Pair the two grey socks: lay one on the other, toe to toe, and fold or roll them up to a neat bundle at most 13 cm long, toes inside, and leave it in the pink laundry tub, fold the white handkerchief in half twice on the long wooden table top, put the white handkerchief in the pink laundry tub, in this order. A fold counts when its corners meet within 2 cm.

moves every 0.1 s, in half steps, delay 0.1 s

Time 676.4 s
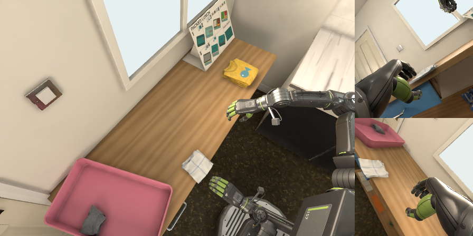C559 R570702369483599502402483512041t515519625i521575625m504575625r487575622l472577609e677667364 L547741302432553551542585468044t515483624i521424625m504423625r487423622l473421610e544741207

L488498505l500504500
L477498516t500495500i500504500m500505500r500505500
L470498523t500496500i500504500m500505500r500504500l500504500
L467498526t500499500i500501500m500501500l500504500
L465498525t501490498i500505499m500502499e485486514
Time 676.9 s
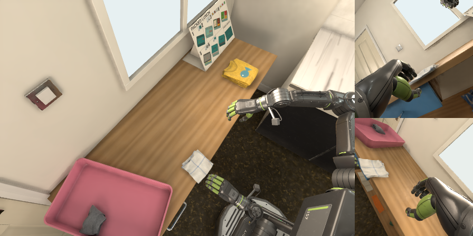C559 R570702369483599502402483512041t515519625i521575625m504575625r487575622l472577609e677667364 L542742306432553551542585468031t515477624i521430625m504430625r487430622l472427610e543740208

L466496523t500497500i500501500m500501500e485486514
L468498522t501488497i500506499m500504499e488488513
L471498521t500499500i500500501m500500501
L477498516t499504501i500499501
L482496511
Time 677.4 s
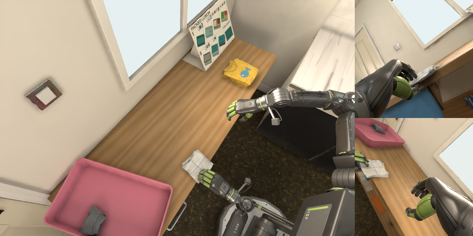C559 R570703369483599502402483512041t515519625i521575625m504575625r487575622l472577609e677667364 L533742312432553551542585468020t516468623i521434625m504432625r487431622l472429610e540737212

L490498505i500499500
hold
Lt501501500
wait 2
L499498498t500501500i500505500m500506500r500505500l500505500
hold
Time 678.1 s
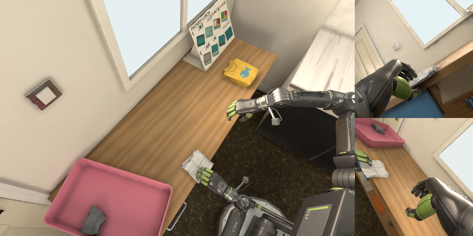C559 R570702369483599502402483512041t515519625i521575625m504575625r487575622l472577609e677667364 L531741314432553551542585468028t515475624i521432625m504431626r487431622l472429610e539736212

L501498496i500505500m500506500r500506500l500505500
Li500505500m500506500r500506500l500506500
L501496496i500505500m500506500r500506500l500506500
L503496497i500506500m500506500r500506500l500506500
L503496497i500506499m500506499r500506500l500506500
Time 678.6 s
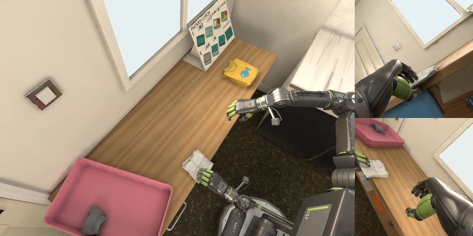C559 R570703369483599502402483512041t515519625i521575625m504575625r487575622l472577609e677667364 L531741313432553551542585468019t515476624i521441626m504442626r487441622l472439610e539736212

L503496497i500506499m500506499r500506500l500506500
Li500505500m500506500r500506500l501506500
L501496496m500505500r500506500l501506500
Li500504500m500505500r500506500l500506499
Li500505499m500505499
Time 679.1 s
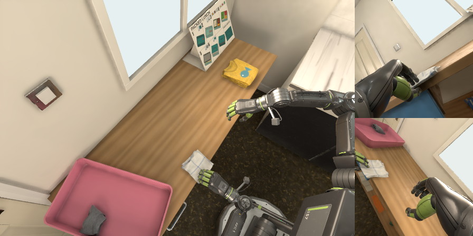C559 R570702369483599502402483512041t515519625i521575625m504575625r487575622l472577609e677667364 L532740313432553551542585468012t515476624i521448626m504449626r487450622l473448610e539736212

Lt500496500i500503499m500502499
Lt501485497i499505498m501505497
Lt502475493i499510496m501508496r501501499
Lt503472490i499513494m501509495
L501504498501500498500t502479493i499512495m501509496
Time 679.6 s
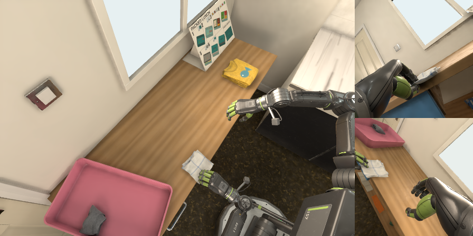C559 R570702369483599502402483512041t515519625i521575625m504575625r487575622l472577609e677667364 L532740313432553551542585468000t515467623i521452625m504451626r487452622l472451609e539736212

Lt502485496i500510496m501507497
Lt502491498i501507497m501506498
Lt500494499i497505498m501505498
hold
Li499506498
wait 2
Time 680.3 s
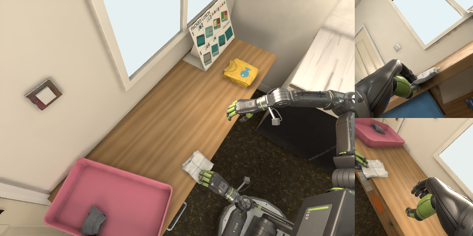C559 R570702368483599502402483512041t515519625i521575625m504575625r487575622l472577609e677667364 L532740313432553551542585468001t515467624i521452625m504451627r487452622l472451609e539736212

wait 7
L501488498499500498500
L499472498495500494500
L493452502493500489500e485482516
L485440508488498484500t501492498e481474528
L480436513484498477500t501491498i499506498e482472539
